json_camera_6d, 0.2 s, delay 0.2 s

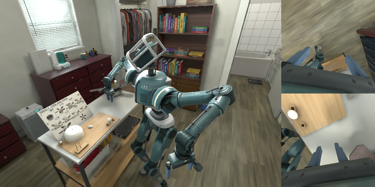R -298 64 1435, 3 87 50, -77 -30 57, 40. L 185 372 701, 3 87 49, -94 19 -29, 110. Base. Camera 906, -4 -87 -49
{"right": {"position": [-0.298, 0.064, 1.435], "rotation": [-0.642, 0.401, -0.654, -0.766, -0.300, 0.568], "gripper": 0.040}, "left": {"position": [0.185, 0.372, 0.701], "rotation": [0.343, 0.456, -0.821, -0.939, 0.191, -0.286], "gripper": 0.110}, "base": [0.000, 0.000, 0.000]}

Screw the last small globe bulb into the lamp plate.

{"right": {"position": [-0.293, 0.134, 1.364], "rotation": [-0.500, 0.441, -0.745, -0.865, -0.227, 0.447], "gripper": 0.040}, "left": {"position": [0.185, 0.372, 0.701], "rotation": [0.343, 0.456, -0.821, -0.939, 0.191, -0.286], "gripper": 0.110}, "base": [0.000, 0.000, 0.000]}
